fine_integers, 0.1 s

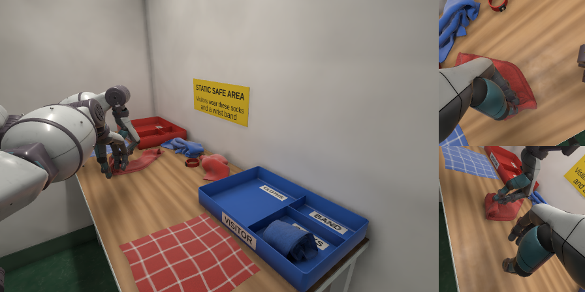R 511 -54 96, 0 0 -100, 70 71 0, 42, tips 21 26 153, 30 89 155, 6 89 155. L 563 127 69, -59 3 -80, -80 4 59, 0, tips 20 -46 154, 31 -61 154, 6 -63 153. Base. Camera 382 -884 477, 54 76 -36, 82 -57 1
51051,-5363,9648,11933,29060,78,4232,2089,2648,15332,2963,8905,15455,597,8937,15480,56288,12721,6919,18106,-19125,-6271,0,1960,-4605,15400,3086,-6094,15443,605,-6263,15340,0,0,0

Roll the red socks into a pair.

51073,-5367,9656,11933,29064,89,4250,2085,2639,15316,2960,8966,15453,597,8880,15435,57337,12712,5946,17845,-18839,-6646,0,2518,-8091,13918,2807,-3986,14466,704,-5336,14876,-13,-11,1
